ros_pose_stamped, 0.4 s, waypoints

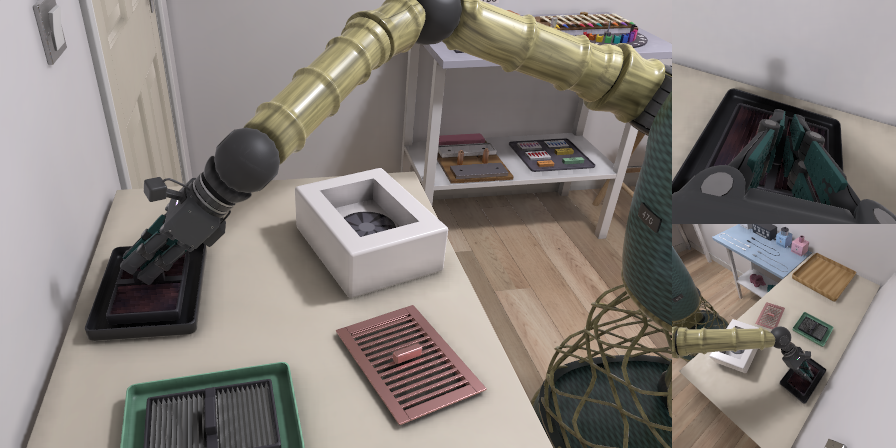R 1046 81 858, 72 -1 -70, -1 -100 1, 11. Camera 843 819 1392, -9 -83 -55, -99 11 0
pose: {position: {x: 1.0463, y: 0.0806, z: 0.8583}, orientation: {x: 0.921, y: -0.003, z: 0.389, w: 0.006}}
gripper: {position: 0.0109}

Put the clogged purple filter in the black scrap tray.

pose: {position: {x: 1.0457, y: 0.0805, z: 0.8550}, orientation: {x: 0.921, y: -0.003, z: 0.389, w: 0.005}}
gripper: {position: 0.0000}
